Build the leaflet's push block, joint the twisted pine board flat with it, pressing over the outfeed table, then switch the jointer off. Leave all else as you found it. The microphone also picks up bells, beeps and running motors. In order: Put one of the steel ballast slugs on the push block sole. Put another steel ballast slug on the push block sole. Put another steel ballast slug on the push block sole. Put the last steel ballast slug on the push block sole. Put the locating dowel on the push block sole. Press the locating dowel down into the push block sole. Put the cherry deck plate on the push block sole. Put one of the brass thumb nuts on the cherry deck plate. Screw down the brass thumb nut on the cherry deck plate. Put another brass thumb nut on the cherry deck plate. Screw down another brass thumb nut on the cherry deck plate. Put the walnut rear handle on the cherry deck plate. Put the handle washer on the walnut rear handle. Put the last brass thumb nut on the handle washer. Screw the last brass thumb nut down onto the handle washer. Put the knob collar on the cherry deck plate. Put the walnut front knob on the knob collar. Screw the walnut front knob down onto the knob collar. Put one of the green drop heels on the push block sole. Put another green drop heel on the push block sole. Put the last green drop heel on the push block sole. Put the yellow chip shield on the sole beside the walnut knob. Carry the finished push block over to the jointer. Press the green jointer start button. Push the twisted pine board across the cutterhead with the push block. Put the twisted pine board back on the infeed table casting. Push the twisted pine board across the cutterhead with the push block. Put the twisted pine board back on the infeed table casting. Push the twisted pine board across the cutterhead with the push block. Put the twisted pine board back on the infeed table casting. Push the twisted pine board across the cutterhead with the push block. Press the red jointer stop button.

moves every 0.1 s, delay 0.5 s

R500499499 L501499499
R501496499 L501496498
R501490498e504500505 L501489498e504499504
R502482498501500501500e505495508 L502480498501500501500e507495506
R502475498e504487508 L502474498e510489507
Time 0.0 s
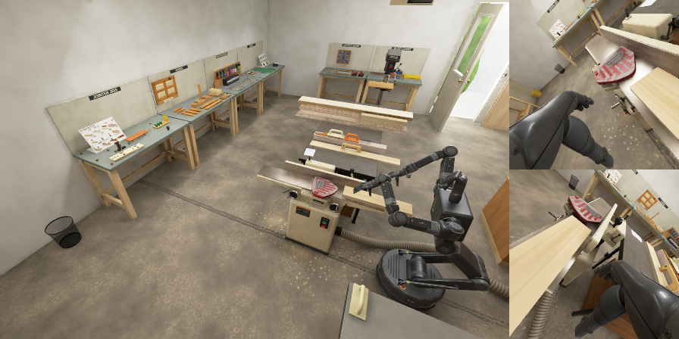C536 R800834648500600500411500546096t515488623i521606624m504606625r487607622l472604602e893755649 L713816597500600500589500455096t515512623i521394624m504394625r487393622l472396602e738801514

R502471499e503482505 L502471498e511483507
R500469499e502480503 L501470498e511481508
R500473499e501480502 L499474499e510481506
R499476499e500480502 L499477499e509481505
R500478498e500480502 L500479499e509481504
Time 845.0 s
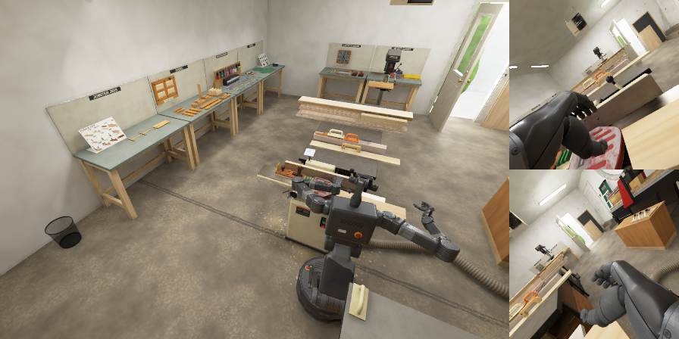C536 R804814566480519596598500520057t515511625i521583626m504583626r487584622l473586609e764786443 L674825635524583551466556425057t515489624i521417625m504417625r487416621l473415609e583807619

B521568534
B521566533
B520562531
B519559529
B518555528
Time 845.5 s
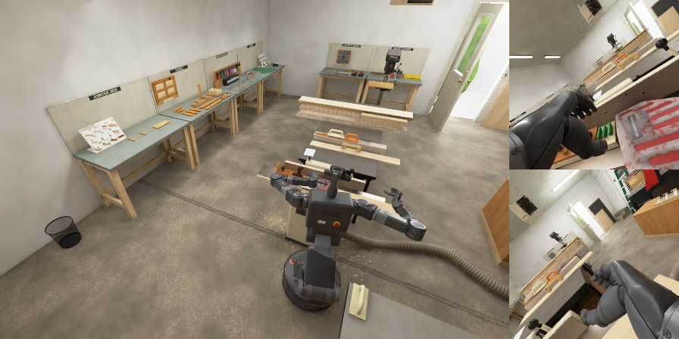C536 R769814603469519593595500531057t515511625i521583626m504583626r487584622l473586609e741786478 L632825656518583553475556421057t515489624i521417625m504417625r487416621l473415609e540807630

B517551526
L499499500 B515545523
B513539519
B510532516
B508525513
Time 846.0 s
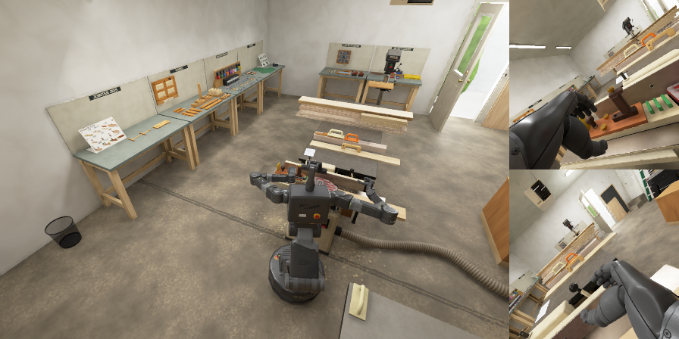C536 R727814636458519589591500542057t515511625i521583626m504583626r487584622l473586609e715786509 L585825673512583555484556419057t515489624i521417625m504417625r487416621l473415609e497807636

B506519509
B504511505
hold
hold
hold
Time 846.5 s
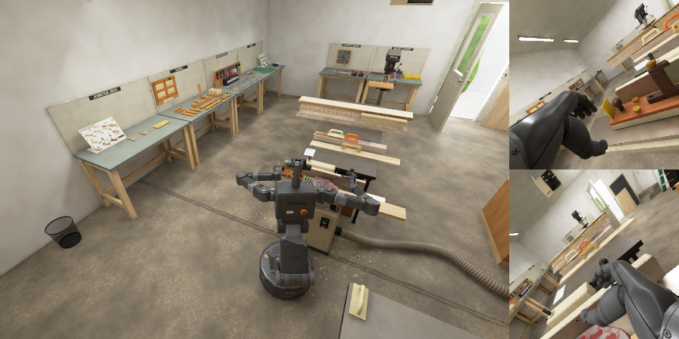C536 R695814657451520585587500550057t515511625i521583626m504583626r487584622l473586609e695786528 L550825682507583556492556418057t515489624i521417625m504417625r487416621l473415609e467807637

hold
hold
hold
hold
hold
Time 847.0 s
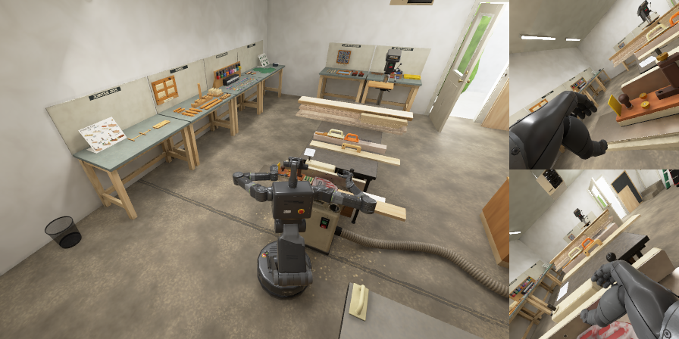C536 R690814660450519584586500551057t515511625i521583626m504583626r487584622l473586609e690786533 L545825683506583556493556418057t515489624i521417625m504417625r487416621l473415609e461807637

hold
hold
hold
hold
hold
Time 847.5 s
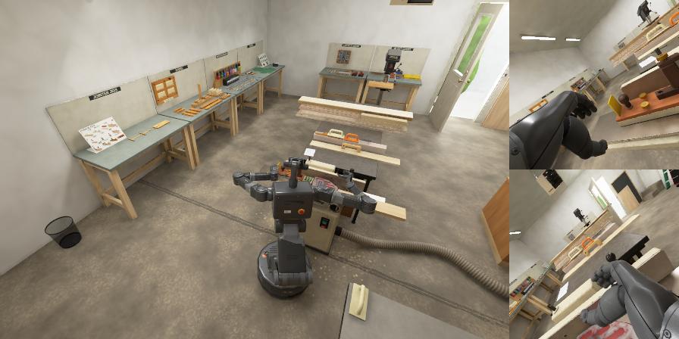C536 R690814660450519584586500551057t515511625i521583626m504583626r487584622l473586609e690786533 L545825683506583556493556418057t515489624i521417625m504417625r487416621l473415609e461807637

hold
hold
hold
hold
hold
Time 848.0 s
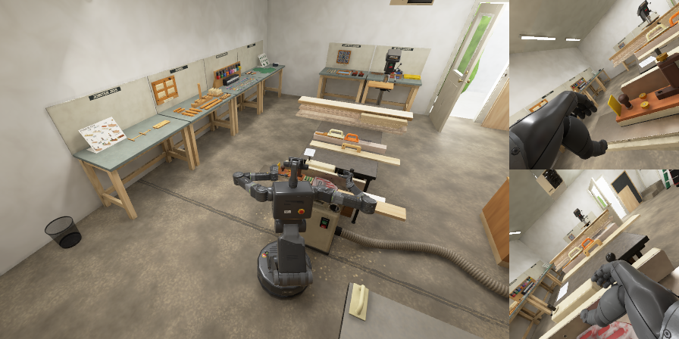C536 R690814660450519584586500551057t515511625i521583626m504583626r487584622l473586609e690786533 L545825683506583556493556418057t515489624i521417625m504417625r487416621l473415609e461807637

hold
hold
hold
hold
hold
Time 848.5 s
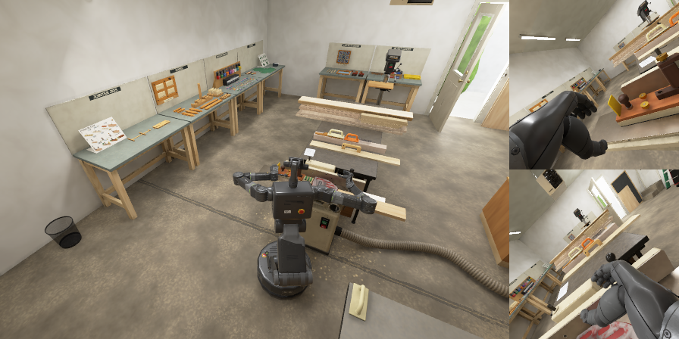C536 R690814660450519584586500551057t515511625i521583626m504583626r487584622l473586609e690786533 L545825683506583556493556418057t515489624i521417625m504417625r487416621l473415609e461807637

hold
hold
hold
hold
hold
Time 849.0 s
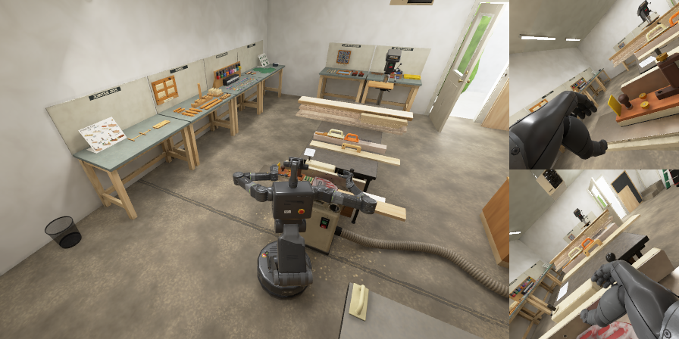C536 R690814660450519584586500551057t515511625i521583626m504583626r487584622l473586609e690786533 L545825683506583556493556418057t515489624i521417625m504417625r487416621l473415609e461807637

hold
hold
hold
hold
hold
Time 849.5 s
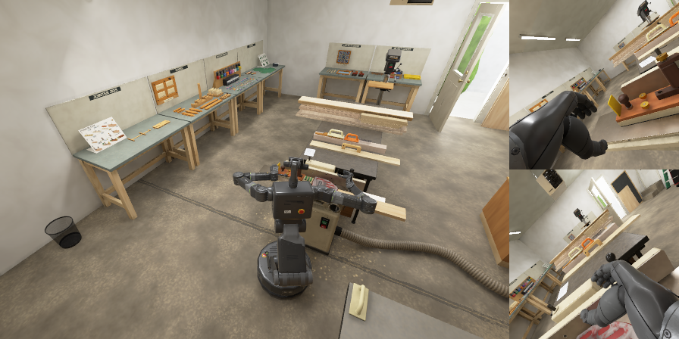C536 R690814660450519584586500551057t515511625i521583626m504583626r487584622l473586609e690786533 L545825683506583556493556418057t515489624i521417625m504417625r487416621l473415609e461807637

hold
hold
hold
hold
hold
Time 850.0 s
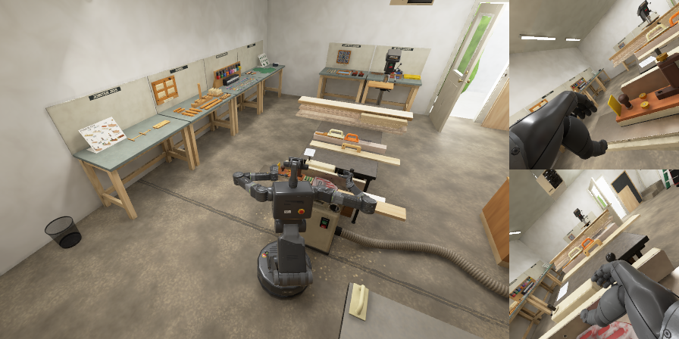C536 R690814660450519584586500551057t515511625i521583626m504583626r487584622l473586609e690786533 L545825683506583556493556418057t515489624i521417625m504417625r487416621l473415609e461807637

hold
hold
R492500503 L491501502501502499500
R484502507501499500500 L482502503502504499500
R470504514501498501500 L465504507505507497500
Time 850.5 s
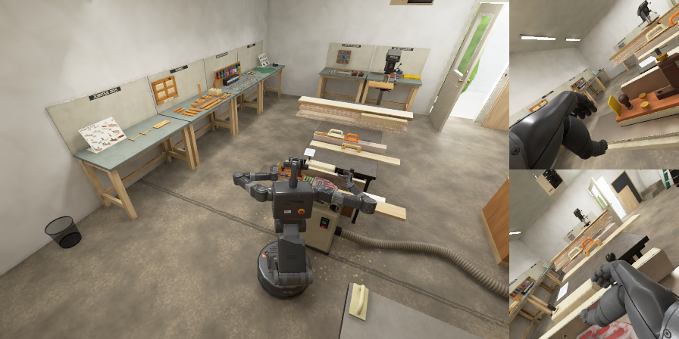C536 R690814660450519584586500551057t515511625i521583626m504583626r487584622l473586609e690786533 L545825683506583556493556418057t515489624i521417625m504417625r487416621l473415609e461807637

R460507520502497501500 L453505509507510496500
R452509523502497501500 L444507510508512496500e445491427
R450509524502497502500 L443507510508513496500e454487425
R450509525502497502500 L442507510508513495500e466487429
R451509525502497502500 L443506510508513495500e477489439
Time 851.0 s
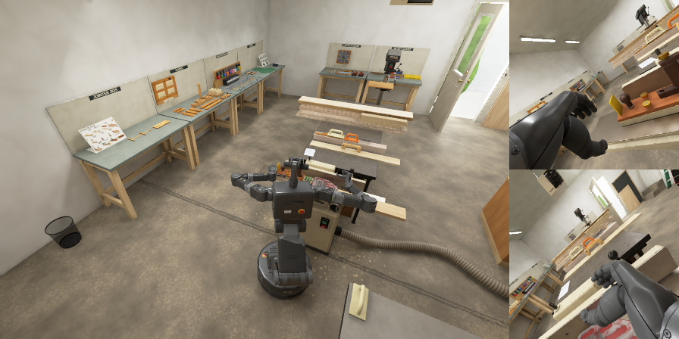C536 R686815662449519584585500552057t515511625i521583626m504583626r487584622l473586609e691785534 L541825684509581557490558419057t515489624i521417625m504417625r487416621l473415609e456807633

R449510526502496501500 L447502506506515498500
R449510526502496501500 L454495501502516500500
R449510525502497501500 L461486494498516503500
R450510525502497502500 L465479490496517506500
R451509524502497502500 L469474488495517507500
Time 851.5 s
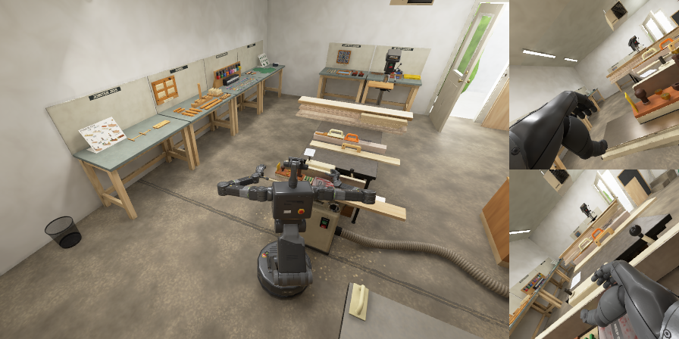C536 R663819674444514582583500556057t515511625i521583626m504583626r487584622l473586609e699785554 L514828689527572564480570431057t515489624i521417625m504417625r487416621l473415609e432803601

R452510524502497502500e486523557 L471477488494516507500
R452509523502497501500e482520555 L478482490496513505500
R455508522502497501500 L486488494497509503500
R466506516501497501500 L495494497
R479505510
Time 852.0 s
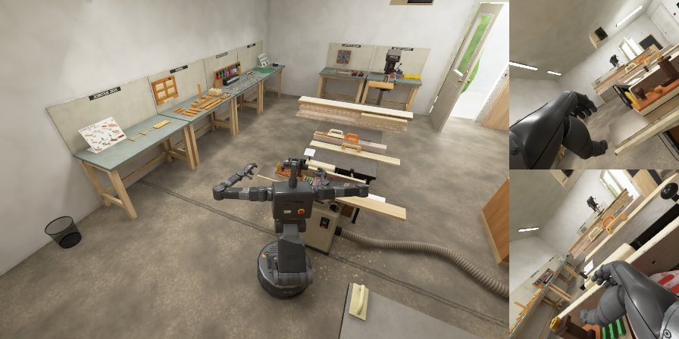C536 R640824685440510579579500561057t515511625i521583626m504583626r487584622l473586609e701796583 L495824688540572557462570439057t515489624i521417625m504417625r487416621l473415609e427796581

R491501505
hold
hold
hold
hold
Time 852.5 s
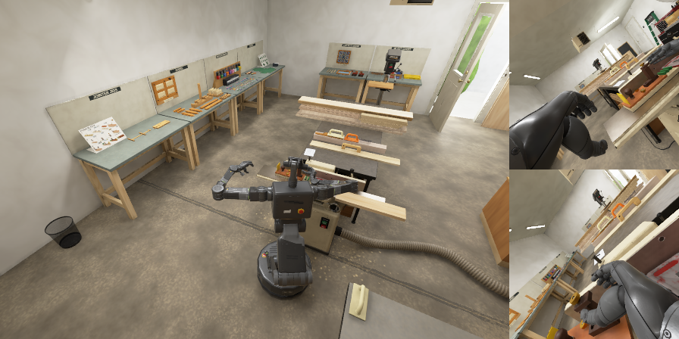C536 R616828697435506576576500565057t515511625i521583626m504583626r487584622l473586609e693806608 L484817684544578544445562444057t515489624i521417625m504417625r487416621l473415609e426793577

hold
hold
R502500500 L502499499
R502501500
hold
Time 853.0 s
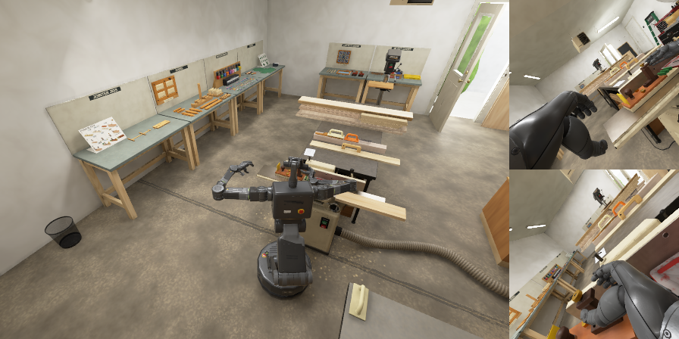C536 R615829698435506576576500565057t515511625i521583626m504583626r487584622l473586609e692807611 L485817684544578544445562444057t515489624i521417625m504417625r487416621l473415609e426793577

hold
hold
hold
hold
hold
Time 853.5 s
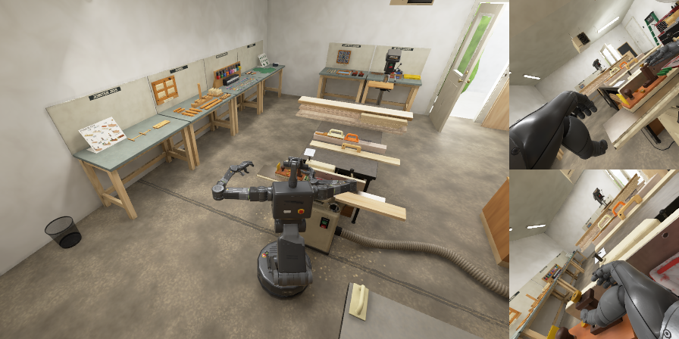C536 R615829698435506576576500565057t515511625i521583626m504583626r487584622l473586609e692807610 L485817684544578544445562444057t515489624i521417625m504417625r487416621l473415609e426793577

hold
hold
hold
R501499500
hold
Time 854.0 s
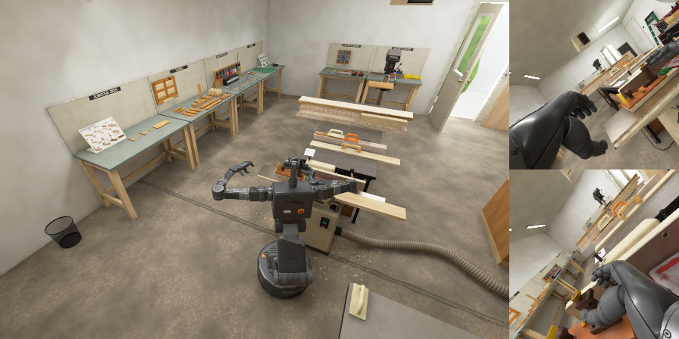C536 R615829698435506576576500565057t515511625i521583626m504583626r487584622l473586609e692808610 L485817684544578544446562444057t515489624i521417625m504417625r487416621l473415609e426793577

hold
hold
hold
hold
hold
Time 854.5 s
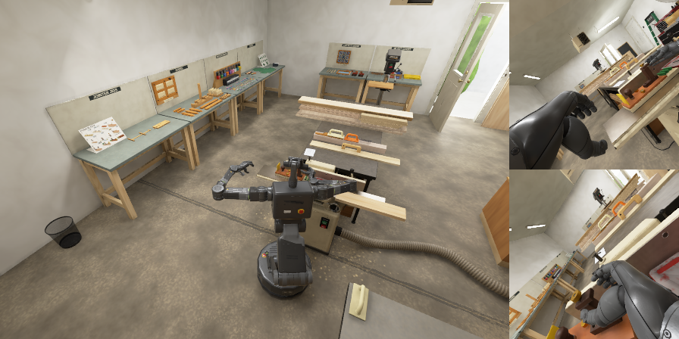C536 R615829698435506575576500565057t515511625i521583626m504583626r487584622l473586609e692808610 L485817684544578544446562444057t515489624i521417625m504417625r487416621l473415609e426793577

hold
hold
hold
hold
hold
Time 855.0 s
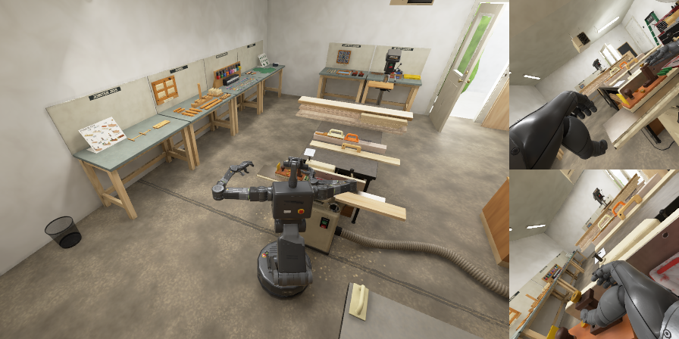C536 R615829698435506576576500565057t515511625i521583626m504583626r487584622l473586609e692807610 L485817684544578544446562444057t515489624i521417625m504417625r487416621l473415609e426793577

hold
hold
hold
hold
hold
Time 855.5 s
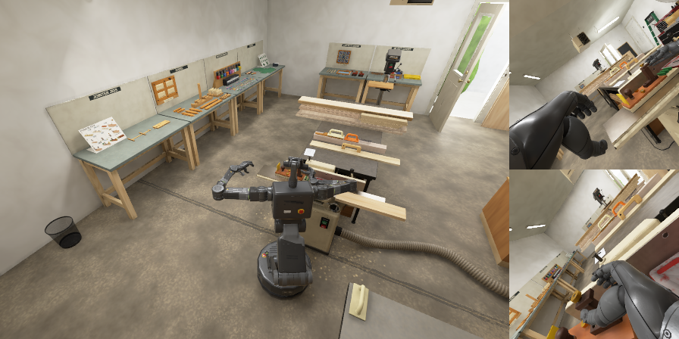C536 R615829698435506576576500565057t515511625i521583626m504583626r487584622l473586609e692807610 L485817684544578544446562444057t515489624i521417625m504417625r487416621l473415609e426793577

hold
hold
hold
hold
hold
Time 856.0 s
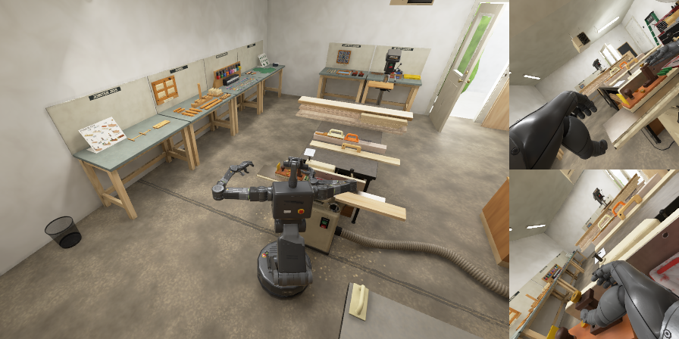C536 R615829698435506576576500565057t515511625i521583626m504583626r487584622l473586609e692807610 L485817684544578544446562444057t515489624i521417625m504417625r487416621l473415609e426793577

hold
hold
hold
hold
hold
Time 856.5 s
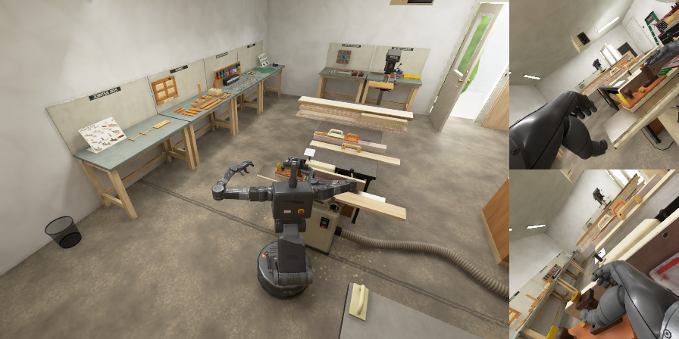C536 R615829698435506576576500565057t515511625i521583626m504583626r487584622l473586609e692807610 L485817684544578544446562444057t515489624i521417625m504417625r487416621l473415609e426793577

hold
hold
hold
hold
hold
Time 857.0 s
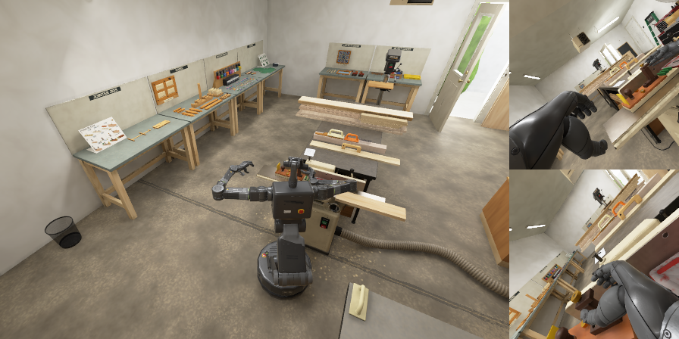C536 R615829698435506576576500565057t515511625i521583626m504583626r487584622l473586609e692807610 L485817684544578544446562444057t515489624i521417625m504417625r487416621l473415609e426793577

hold
hold
hold
hold
hold
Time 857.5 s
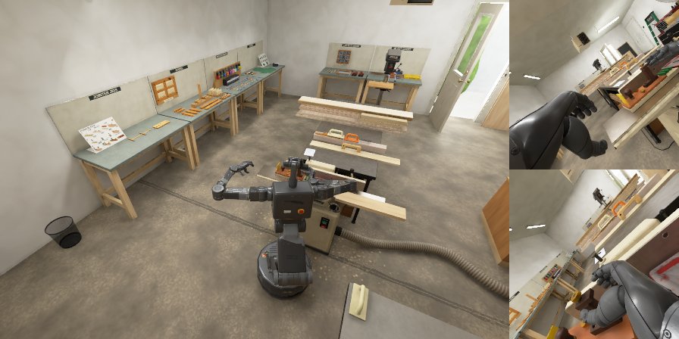C536 R615829698435506576576500565057t515511625i521583626m504583626r487584622l473586609e692807610 L485817684544578544446562444057t515489624i521417625m504417625r487416621l473415609e426793577

hold
hold
hold
hold
hold
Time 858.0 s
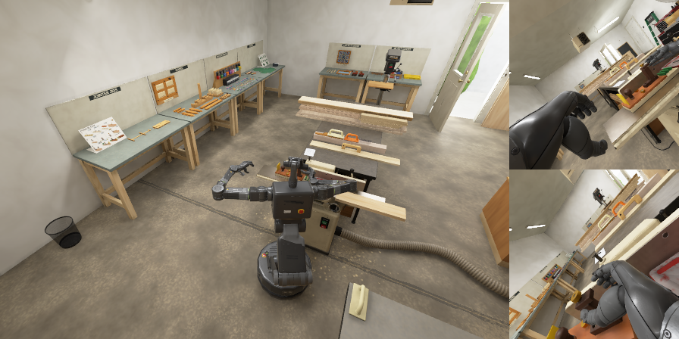C536 R615829698435506575576500565057t515511625i521583626m504583626r487584622l473586609e692807610 L485817684544578544446562444057t515489624i521417625m504417625r487416621l473415609e426793577

hold
hold
hold
hold
hold
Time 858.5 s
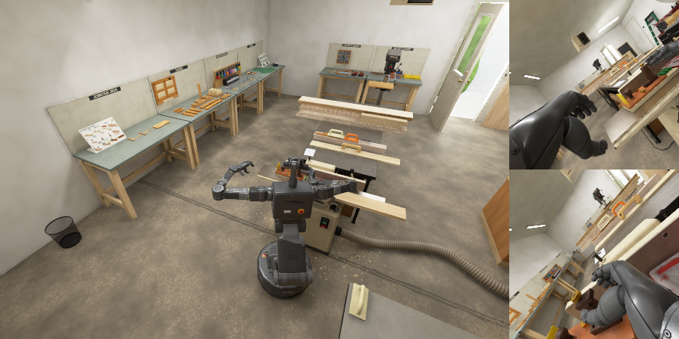C536 R615829698435506576576500565057t515511625i521583626m504583626r487584622l473586609e692807610 L485817684544578544446562444057t515489624i521417625m504417625r487416621l473415609e426793577

hold
hold
hold
hold
hold
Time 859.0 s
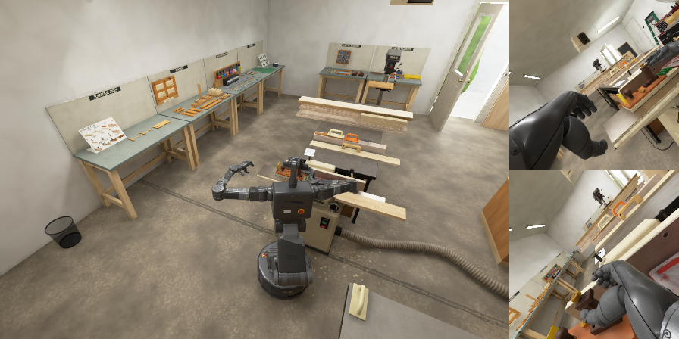C536 R615829698435506576576500565057t515511625i521583626m504583626r487584622l473586609e692807610 L485817684544578544446562444057t515489624i521417625m504417625r487416621l473415609e426793577

hold
hold
hold
hold
hold
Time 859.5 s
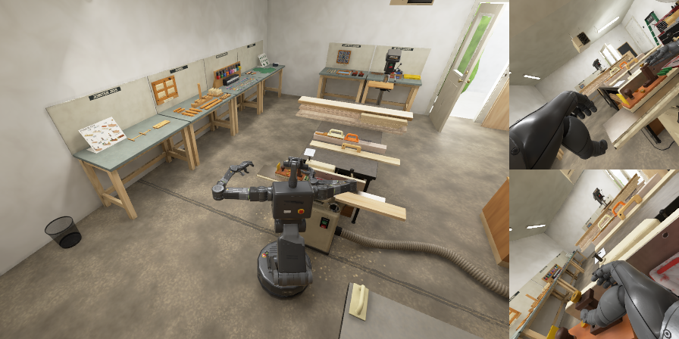C536 R615829698435506576576500565057t515511625i521583626m504583626r487584622l473586609e692807610 L485817684544578544446562444057t515489624i521417625m504417625r487416621l473415609e426793577

hold
hold
hold
hold
hold
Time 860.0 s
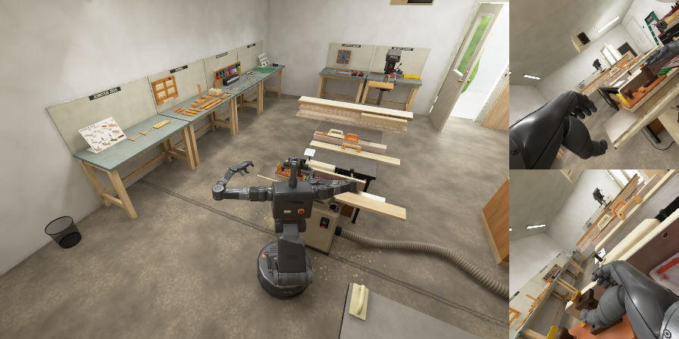C536 R615829698435506576576500565057t515511625i521583626m504583626r487584622l473586609e692807610 L485817684544578544446562444057t515489624i521417625m504417625r487416621l473415609e426793577

hold
hold
hold
hold
hold
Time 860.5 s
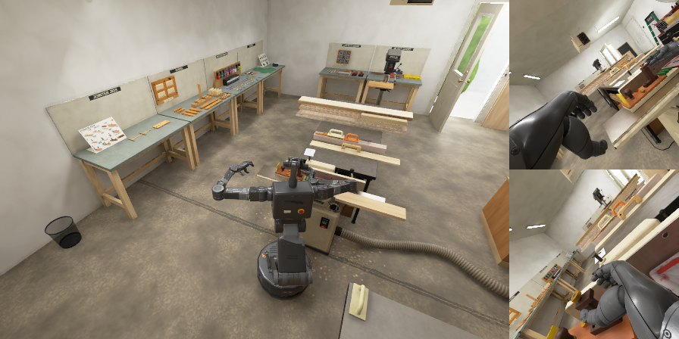C536 R615829698435506576576500565057t515511625i521583626m504583626r487584622l473586609e692807610 L485817684544578544446562444057t515489624i521417625m504417625r487416621l473415609e426793577

hold
hold
hold
hold
hold
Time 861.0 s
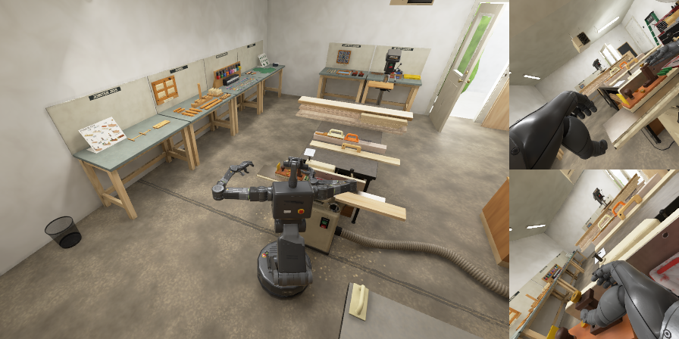C536 R615829698435506576576500565057t515511625i521583626m504583626r487584622l473586609e692807610 L485817684544578544446562444057t515489624i521417625m504417625r487416621l473415609e426793577

hold
hold
hold
hold
R496506504
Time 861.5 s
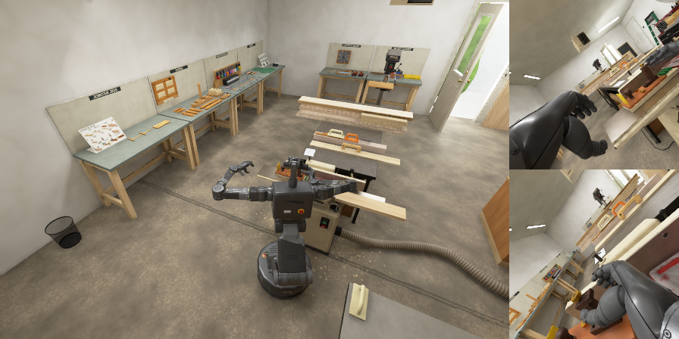C536 R615829698435506576576500565057t515511625i521583626m504583626r487584622l473586609e692807610 L485817684544578544446562444057t515489624i521417625m504417625r487416621l473415609e426793577

R491513509
R485518516
R482518521
R479514524e477511528
R478509525t500502500i500498500m500497500r500497500l500497500
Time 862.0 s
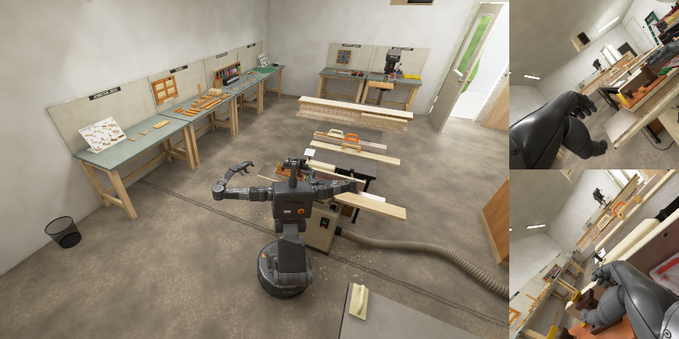C536 R615829698435506576576500565057t515511625i521583626m504583626r487584622l473586609e692807610 L485817684544578544446562444057t515489624i521417625m504417625r487416621l473415609e426793577

R478504524t500507500i500492500m500491500r500492500l500491500
R481502521t500511500i500488500m500488500r500488500l500488500
R486501515t500511500i500488500m500487500r500488500l500488500
R491500511t500511500i500487500m500487500r500488500l500488500
R496499505t500511500i500487500m500487500r500488500l500488500
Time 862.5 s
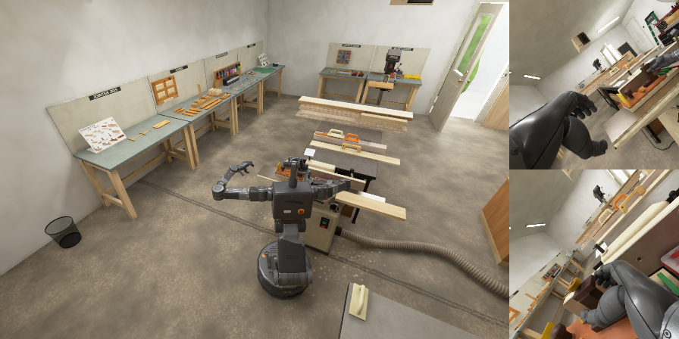C536 R607837708435506575576500565057t515511625i521583626m504583626r487583622l473585609e684813620 L485817684544578544446562444057t515489624i521417625m504417625r487416621l473415609e426793577

Rt500512500i500493500m500494500r500489500l500492500
R500498499t500505499i500493499m500494499r500494500l500495500 L501498499
Rt500499499i500493499m500494499r500494500l500495500
Rr500494500l500499500
R501499499500500500500i500495500m500495500r500494500l500501500
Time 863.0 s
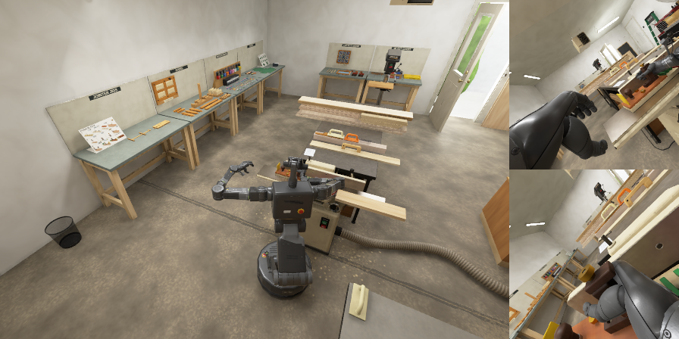C536 R599839717435506575576500565026t515525625i521566626m504566626r487567622l473568609e676816629 L485817684544578544446562444057t515489624i521417625m504417625r487416621l473415609e426793577

Ri500496500m500496500r500495499
Ri500496500m500496500
Rt502522494i499491496m500496498l500499500
Rt505541481i498481490m501491495l500498499
Rt508550468i497475484m501487492r500497500l501497499
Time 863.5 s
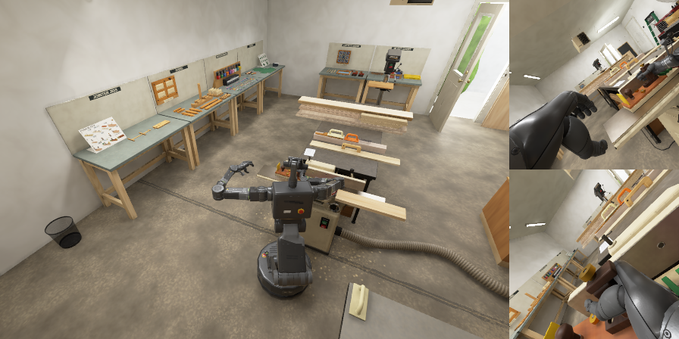C536 R599839717435506576576500565011t515529624i521555625m504555625r487555622l472560609e675817630 L485816684544578544446562444057t515489624i521417625m504417625r487416621l473415609e426793577

Rt508542471
Ri498475485r500496500
hold
Rt508539473i497474485m500490495
R504493500501500502500
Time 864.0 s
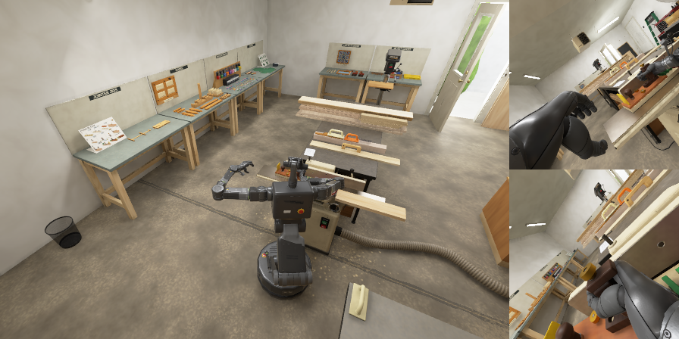C536 R598839717435506575576500565000t515540622i521548623m504549623r487551621l472561609e675817630 L485816684544578544446562444057t515489624i521417625m504417625r487416621l473415609e426793577

R504483500503499503500i497473484m500489494
R504467500506498504500t509540472e507489498
R502448499509496505500i497473484m500489494e509483498
R505439496510496505500m500488494l501499500e511481495
R513441492509497504500e515481490
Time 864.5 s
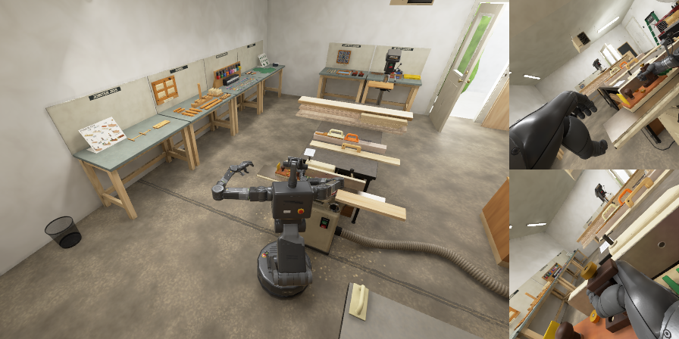C536 R598839717435506576576499565000t514544620i521548624m505546622r487547621l472560609e675817630 L485817684544578544446562444057t515489624i521417625m504417625r487416621l473415609e426793577

R522456484507498504500t509541471i497472483l501499500e522484481
R534477476m501488493e528488469
R543491469i496472483e533488458
R547494466e533486452
R547495464500499501500t510542471l502499500e529484449
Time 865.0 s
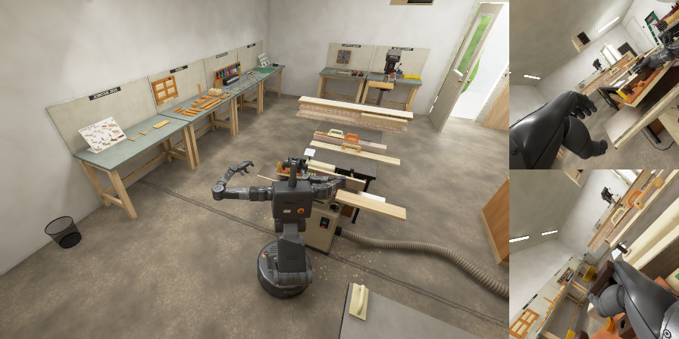C536 R599821717431492572573495569000t514544620i521547624m505546623r487546621l471559608e678813628 L485816684544578544446562444057t515489624i521417625m504417625r487416621l473415609e426793577

R547496464t510542470e526482445
R546496465
R546496466
R545496466
R547496465
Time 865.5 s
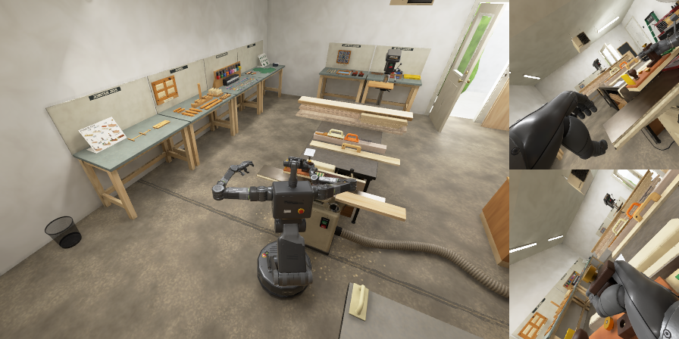C536 R618813703431487571572493569000t513544620i521547624m504545623r487546621l471558608e691806611 L485817684544578544445562444057t515489624i521417625m504417625r487416621l473415609e426793577

R546496465
R546496465
R544496466t510543470e495477450
R545496466e492479453
R545495466e489481458
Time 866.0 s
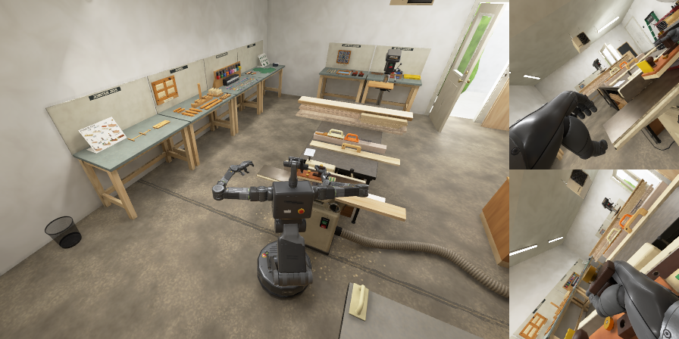C536 R641813685430487571572493570000t513544620i521546624m504544623r487546621l471557608e701796583 L485816684544578544445562444057t515489624i521417625m504417625r487416621l473415609e426793577

R546496465
R546497465
R545496466t510543469
R544495467i496472483
R545495467
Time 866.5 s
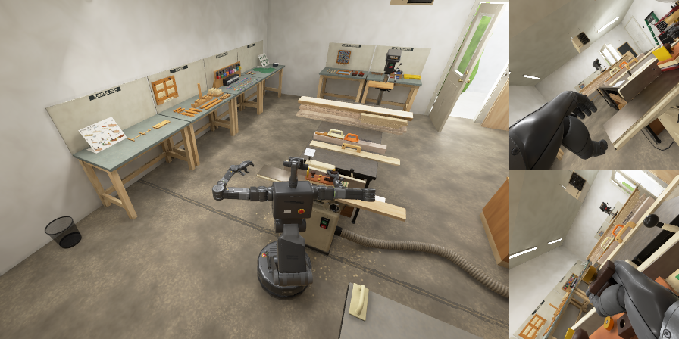C536 R664813668430487571572493569000t513544621i521547624m504544623r487546621l471557608e700784558 L486816684544578544445562444057t515489624i521417625m504417625r487416621l473415609e426793577

R545496466
R544496467
R543496469
R541498473
R538501478
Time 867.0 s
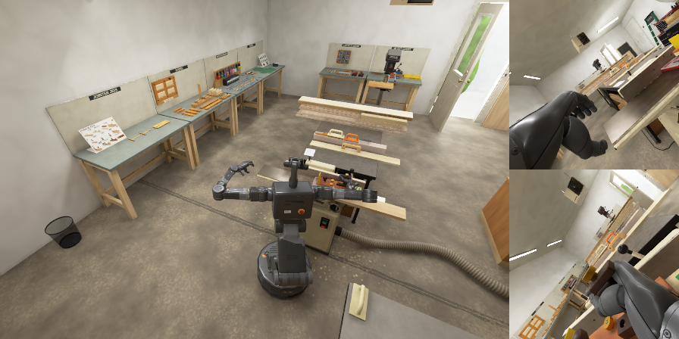C536 R688814650430487570571493570000t513544621i521547624m504544623r487546621l471557608e694774544 L486816684544578544445562444057t515489624i521417625m504417625r487416621l473415609e426793577

R536502481
R535502483
R535502483
R531502484
R525501487
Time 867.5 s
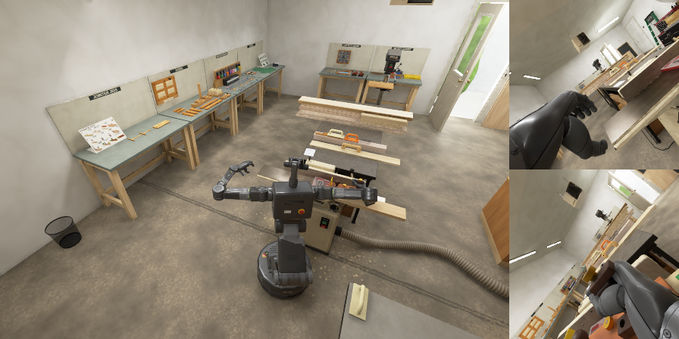C536 R708814635430487570571493570000t513544621i521547625m504544623r487546621l471557608e692770542 L486816684544578544445562444057t515489624i521417625m504417625r487416621l473415609e426793577

R514499493
R505496498
hold
hold
hold
